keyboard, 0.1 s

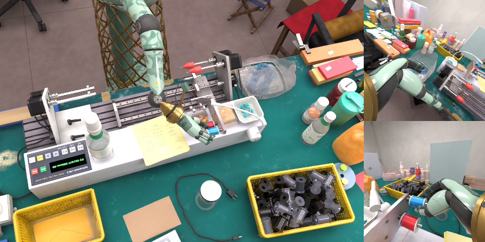R 172 1000 467, 75 64 13, 31 -18 -93, 20, tips 13 23 105, 18 55 105, 3 55 105. L 247 915 997, -41 51 -75, -91 -26 32, 81, tips 13 10 103, 18 -89 104, 3 -89 105. Camera 1212, 7 89 45, 100 -8 0

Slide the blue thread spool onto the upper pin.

R> d1 x15
